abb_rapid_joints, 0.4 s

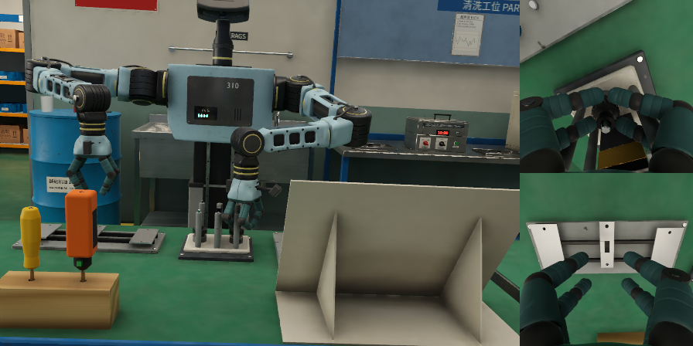R joints 109 76 -114 124 90 -82 -43, 389 -294 126, 0 0 -100, 0 100 0, 39, tips 18 -28 131, 19 27 131, -19 27 131, -19 -27 131. L joints 74 32 -90 102 -105 85 45, 436 80 44, 0 0 -100, 90 -43 0, 3, tips 19 9 109, 19 -10 108, -19 -18 108, -19 18 109. Torso joints 741. Base. Camera 1563 62 415, -98 4 -19, 4 100 5
T_ROB_R: MoveAbsJ [108.6,75.9,-114.2,124.2,90.2,-82.2,-42.5], vmax, fine, tool0;
T_ROB_R: g_MoveTo 38.7;
T_ROB_R: Set_thumb [18.5,-27.6,130.7];
T_ROB_R: Set_index [18.6,27.3,130.8];
T_ROB_R: Set_middle [-18.6,27.1,130.7];
T_ROB_R: Set_ring [-18.6,-27.0,130.6];
T_ROB_L: MoveAbsJ [74.3,31.9,-90.2,101.9,-104.9,84.5,45.1], vmax, fine, tool0;
T_ROB_L: g_MoveTo 2.7;
T_ROB_L: Set_thumb [18.6,9.0,108.7];
T_ROB_L: Set_index [18.6,-10.0,108.2];
T_ROB_L: Set_middle [-18.6,-18.4,108.5];
T_ROB_L: Set_ring [-18.6,17.7,108.5];
Set_torso [741.0];
Set_base [0.0,0.0,0.0];

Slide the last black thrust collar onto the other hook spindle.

T_ROB_R: g_MoveTo 39.2;
T_ROB_R: Set_thumb [18.5,-28.0,130.6];
T_ROB_R: Set_index [18.6,28.0,130.6];
T_ROB_R: Set_middle [-18.6,27.8,130.6];
T_ROB_L: g_MoveTo 26.8;
T_ROB_L: Set_thumb [18.6,22.0,108.6];
T_ROB_L: Set_index [18.6,-21.6,109.1];
T_ROB_L: Set_middle [-18.6,-21.4,108.7];
T_ROB_L: Set_ring [-18.6,22.2,109.5];
Set_base [-0.1,-0.1,0.0];
